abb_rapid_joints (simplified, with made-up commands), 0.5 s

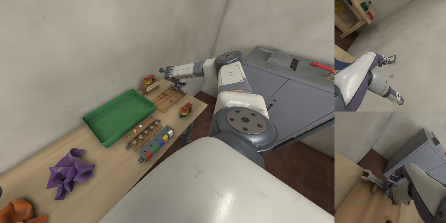R joints 81 69 -107 77 50 -76 114, 510 -630 30, 0 -7 -100, -1 -100 7, 9, tips 16 34 124, 24 58 125, 6 57 125, -9 41 58, -21 40 53. L joints 72 2 23 128 -37 -99 79, 468 480 592, 98 19 9, 16 -94 29, 96, tips 15 12 123, 21 -106 124, 4 -106 125, -13 -107 122, -28 -104 102. Torso joints 687. Base. Head -47 51. Camera 102 -56 593, 43 -47 -77, -73 -68 0
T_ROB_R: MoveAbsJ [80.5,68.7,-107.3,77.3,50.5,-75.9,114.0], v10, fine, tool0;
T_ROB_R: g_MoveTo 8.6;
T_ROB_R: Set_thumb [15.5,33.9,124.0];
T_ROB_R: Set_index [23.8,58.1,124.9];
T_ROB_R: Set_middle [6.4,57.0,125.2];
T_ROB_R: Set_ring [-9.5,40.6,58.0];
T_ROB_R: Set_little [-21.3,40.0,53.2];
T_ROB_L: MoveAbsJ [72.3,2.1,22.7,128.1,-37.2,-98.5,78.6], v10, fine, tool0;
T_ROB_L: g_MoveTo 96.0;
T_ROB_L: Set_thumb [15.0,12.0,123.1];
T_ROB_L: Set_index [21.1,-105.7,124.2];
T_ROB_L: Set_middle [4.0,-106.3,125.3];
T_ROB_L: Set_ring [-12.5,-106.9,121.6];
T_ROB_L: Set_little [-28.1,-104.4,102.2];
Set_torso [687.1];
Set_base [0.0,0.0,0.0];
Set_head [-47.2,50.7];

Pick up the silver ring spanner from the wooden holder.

T_ROB_R: MoveAbsJ [85.0,76.0,-105.2,87.9,46.9,-75.8,104.5], v100, fine, tool0;
T_ROB_R: g_MoveTo 0.0;
T_ROB_R: Set_thumb [17.2,49.7,118.2];
T_ROB_R: Set_index [22.5,50.9,122.2];
T_ROB_R: Set_middle [5.6,47.7,121.1];
T_ROB_R: Set_ring [-10.5,41.9,56.7];
T_ROB_R: Set_little [-21.4,41.2,50.9];
T_ROB_L: MoveAbsJ [72.4,2.2,22.7,128.2,-37.3,-98.6,78.6], v10, fine, tool0;
